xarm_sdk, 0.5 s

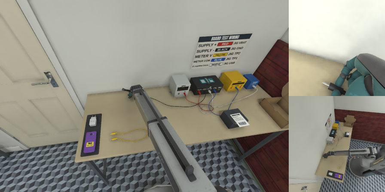R 843 297 11, 3 34 -94, 100 -10 0, 0, tips 18 37 104, 21 57 103, 7 33 72, -8 29 66, -17 31 58. Base. Head 0 46. Camera 35 172 849, 69 0 -72, 0 -100 0
arm.set_servo_cartesian([843.4, 297.2, 10.6, -179.7, -19.7, 84.2])
arm.set_gripper_position(0)
arm.move_thumb(18.2, 36.6, 103.8)
arm.move_index(20.6, 57.4, 103.0)
arm.move_middle(6.9, 32.7, 72.0)
arm.move_ring(-8.0, 28.5, 66.4)
arm.move_little(-16.8, 31.3, 57.8)
base.move(0.0, 0.0, 0.0)
head.move(0.0, 46.1)

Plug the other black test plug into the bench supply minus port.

arm.set_servo_cartesian([827.9, 243.2, 41.3, -179.4, -19.0, 74.3])
arm.move_thumb(18.4, 41.6, 100.6)
arm.move_index(19.9, 52.2, 100.9)
arm.move_middle(6.9, 32.8, 70.2)
arm.move_ring(-8.0, 28.6, 63.4)
arm.move_little(-16.3, 31.4, 57.9)
base.move(0.0, 0.1, 0.0)
head.move(-0.1, 46.1)
